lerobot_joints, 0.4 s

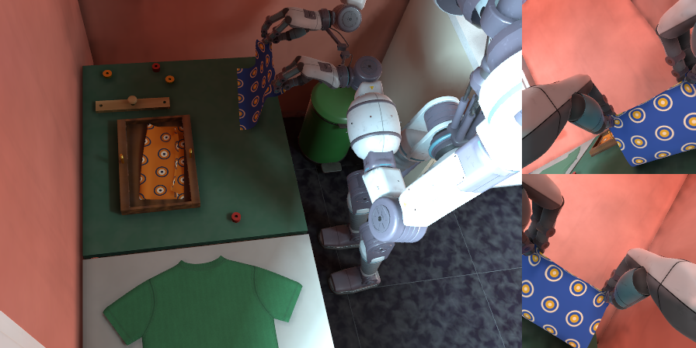R joints -25 85 -36 124 -79 -70 141, 393 -430 171, 78 0 -63, 63 0 78, 0, tips 18 48 153, 30 59 154, 4 59 154. L joints 27 5 -90 106 -69 -94 80, 393 -243 174, 77 0 -63, -63 0 -77, 0, tips 20 -50 153, 31 -63 155, 6 -60 153. Torso joints 561. Base. Camera 724 698 1349, -17 -48 -86, -98 16 11
{"right_j1.pos": -24.7, "right_j2.pos": 85.1, "right_j3.pos": -35.9, "right_j4.pos": 123.9, "right_j5.pos": -79.0, "right_j6.pos": -69.8, "right_j7.pos": 140.7, "right_grip.pos": 0, "right_thumb_x.pos": 18.4, "right_thumb_y.pos": 48.5, "right_thumb_z.pos": 152.9, "right_index_x.pos": 30.3, "right_index_y.pos": 59.3, "right_index_z.pos": 153.9, "right_middle_x.pos": 3.5, "right_middle_y.pos": 59.5, "right_middle_z.pos": 153.9, "left_j1.pos": 27.4, "left_j2.pos": 5.1, "left_j3.pos": -90.2, "left_j4.pos": 106.0, "left_j5.pos": -69.4, "left_j6.pos": -94.2, "left_j7.pos": 79.8, "left_grip.pos": 0, "left_thumb_x.pos": 20.2, "left_thumb_y.pos": -50.2, "left_thumb_z.pos": 153.1, "left_index_x.pos": 31.1, "left_index_y.pos": -62.6, "left_index_z.pos": 155.0, "left_middle_x.pos": 6.4, "left_middle_y.pos": -59.9, "left_middle_z.pos": 153.5, "t1.pos": 560.9, "forward.pos": 0.0, "left.pos": 0.0, "turn_left.pos": 0.0}

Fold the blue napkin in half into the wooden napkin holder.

{"right_j1.pos": -19.4, "right_j2.pos": 89.9, "right_j3.pos": -30.5, "right_j4.pos": 131.1, "right_j5.pos": -63.2, "right_j6.pos": -62.8, "right_j7.pos": 132.6, "right_grip.pos": 0, "right_thumb_x.pos": 26.0, "right_thumb_y.pos": 85.1, "right_thumb_z.pos": 135.9, "right_index_x.pos": 27.8, "right_index_y.pos": 35.7, "right_index_z.pos": 141.9, "right_middle_x.pos": 6.6, "right_middle_y.pos": 48.5, "right_middle_z.pos": 147.7, "left_j1.pos": 31.9, "left_j2.pos": 6.8, "left_j3.pos": -82.6, "left_j4.pos": 113.9, "left_j5.pos": -59.0, "left_j6.pos": -92.5, "left_j7.pos": 71.8, "left_grip.pos": 0, "left_thumb_x.pos": 26.5, "left_thumb_y.pos": -87.5, "left_thumb_z.pos": 134.5, "left_index_x.pos": 28.3, "left_index_y.pos": -35.8, "left_index_z.pos": 141.6, "left_middle_x.pos": 6.9, "left_middle_y.pos": -48.3, "left_middle_z.pos": 146.8, "t1.pos": 560.4, "forward.pos": 0.0, "left.pos": 0.0, "turn_left.pos": 0.0}
